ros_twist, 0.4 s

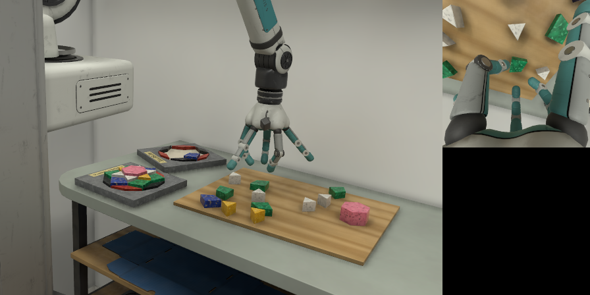R 590 -203 81, 0 0 -100, 64 77 0, 48, tips 0 -32 147, 111 -36 131, 19 26 147, -19 26 147, -113 -36 129. Base. Camera -445 -509 416, 89 36 -27, 39 -92 7

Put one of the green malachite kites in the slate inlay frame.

twist: {linear: {x: -0.002, y: 0.001, z: -0.042}, angular: {x: 0.00, y: 0.00, z: 0.00}}
gripper: {position: 0.048}
thumb: {thumb_x: 0.000, thumb_y: 0.000, thumb_z: 0.000}
index: {index_x: 0.000, index_y: 0.000, index_z: 0.000}
middle: {middle_x: 0.000, middle_y: 0.000, middle_z: 0.000}
ring: {ring_x: 0.000, ring_y: 0.000, ring_z: 0.000}
little: {little_x: 0.000, little_y: 0.000, little_z: 0.000}
cmd_vel: {linear: {x: 0.000, y: 0.000}, angular: {z: 0.000}}
